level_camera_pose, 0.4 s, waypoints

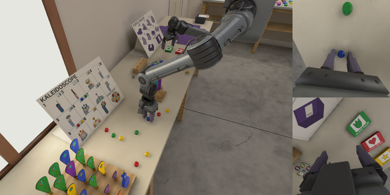R 178 685 1403, -11 98 15, 84 1 55, 94. L 8 759 673, 0 100 0, -79 0 61, 38. Base. Camera 778, 0 67 74, 100 1 0
R545671601489598515584501555094 L502690418500600500421500561038 B500500500

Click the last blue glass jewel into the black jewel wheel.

L502690418500600500421500561000
